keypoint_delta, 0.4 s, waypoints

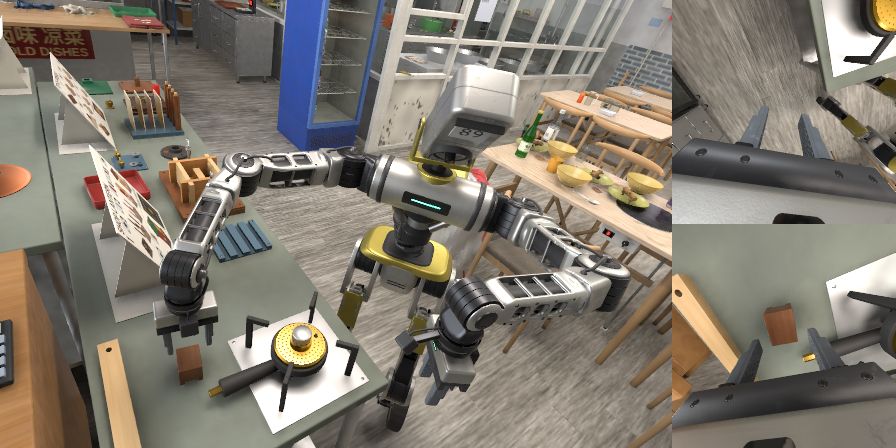R -193 704 499, 0 100 0, 91 0 42, 64. L 262 584 378, 0 100 -1, -1 1 100, 42. Base. Camera 1603, 9 58 81, 99 -16 0

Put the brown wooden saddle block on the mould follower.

R500512500498499498499500497 L500500500 B500500500
